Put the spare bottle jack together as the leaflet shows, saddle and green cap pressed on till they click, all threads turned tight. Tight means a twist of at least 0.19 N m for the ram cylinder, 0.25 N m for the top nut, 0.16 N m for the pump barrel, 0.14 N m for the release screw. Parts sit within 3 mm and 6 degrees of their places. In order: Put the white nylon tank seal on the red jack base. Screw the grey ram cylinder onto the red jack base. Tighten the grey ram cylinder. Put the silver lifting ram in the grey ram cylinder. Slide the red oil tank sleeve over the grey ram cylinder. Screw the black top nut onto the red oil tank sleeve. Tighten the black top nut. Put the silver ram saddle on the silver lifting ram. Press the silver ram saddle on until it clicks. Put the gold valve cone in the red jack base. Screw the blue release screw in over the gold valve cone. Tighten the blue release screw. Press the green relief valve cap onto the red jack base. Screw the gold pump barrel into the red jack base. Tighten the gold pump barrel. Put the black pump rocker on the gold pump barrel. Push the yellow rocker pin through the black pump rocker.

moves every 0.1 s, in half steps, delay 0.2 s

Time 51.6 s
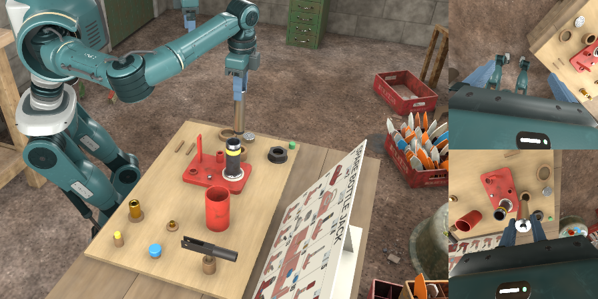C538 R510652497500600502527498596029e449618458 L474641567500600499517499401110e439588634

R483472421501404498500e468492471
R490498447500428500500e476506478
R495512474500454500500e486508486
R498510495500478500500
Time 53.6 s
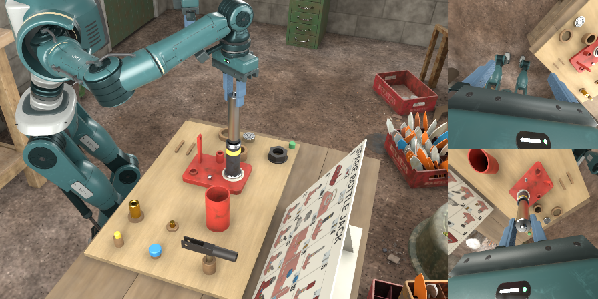C538 R505647478501600502435500576029e440616449 L474641567500600499517499401110e439588634

hold
R499496502
hold
hold
R500510500
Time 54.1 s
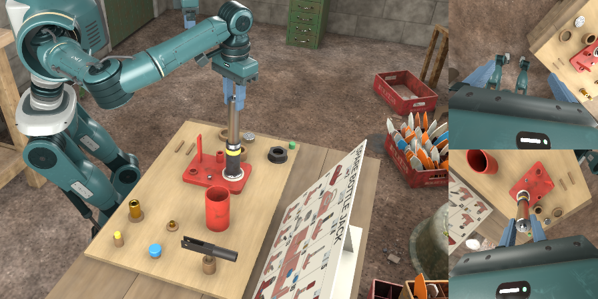C538 R505649478501600501435500576029e440617449 L474641567500600499517499401110e439588634

R500526500
R499546502
R499558502
R499566502
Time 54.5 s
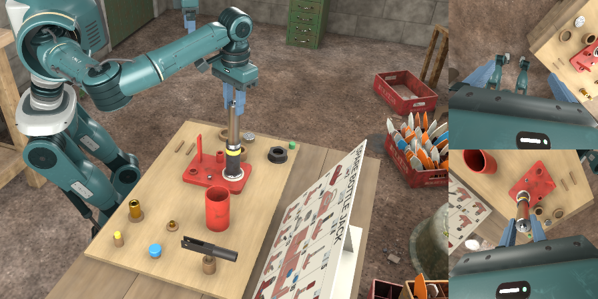C538 R505653478501600501435500576029e439618448 L474641567500600499517499401110e439588634

R499564502
R499556502
R499542502
R499526502
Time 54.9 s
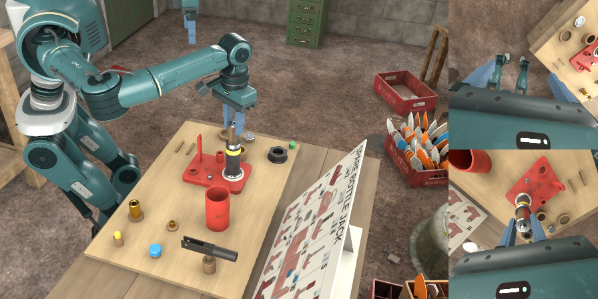C538 R505668478501600501435500576029e437623447 L474641567500600499517499401110e439588634

R499512502
R499504502
hold
hold
